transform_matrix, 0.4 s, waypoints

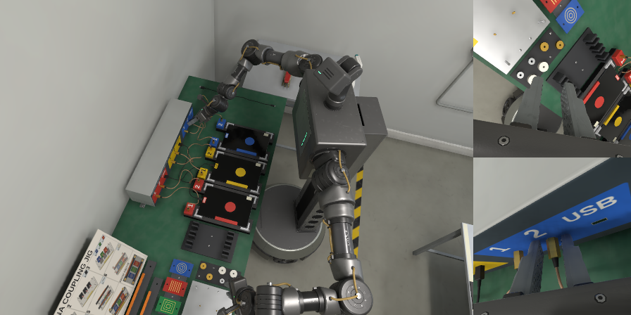R 629 -298 70, 76 11 -65, -23 -88 -42, 22. L 409 587 284, 35 -33 -88, 23 -88 42, 22. Base. Camera 440 757 1475, -4 -51 -86, -100 0 5
right matrix: 0.614 -0.230 0.755 0.629 -0.468 -0.877 0.113 -0.298 0.636 -0.422 -0.646 0.070; gripper: 0.022
left matrix: 0.906 0.232 0.355 0.409 0.353 -0.877 -0.327 0.587 0.235 0.422 -0.876 0.284; gripper: 0.022
base: 0.000 0.000 0.000

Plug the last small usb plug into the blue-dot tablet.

right matrix: 0.766 -0.285 0.576 0.509 -0.426 -0.896 0.124 -0.340 0.480 -0.340 -0.808 0.135
